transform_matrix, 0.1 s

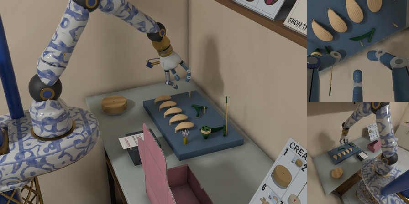R 600 88 219, 39 3 -92, 80 49 36, 43, tips 0 -32 147, 24 14 146, -25 14 147. Base. Camera 23 -1288 958, 27 83 -49, 94 -34 -4
matrix: -0.457 0.798 0.393 0.600 0.873 0.487 0.028 0.088 -0.169 0.356 -0.919 0.219; gripper: 0.043; thumb: 0.000 -0.032 0.147; index: 0.024 0.014 0.146; middle: -0.025 0.014 0.147
base: 0.000 0.000 0.000

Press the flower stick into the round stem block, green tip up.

matrix: -0.405 0.829 0.386 0.631 0.897 0.442 -0.010 0.041 -0.179 0.342 -0.923 0.231; gripper: 0.025; thumb: 0.000 -0.025 0.144; index: 0.011 0.006 0.141; middle: -0.012 0.007 0.142
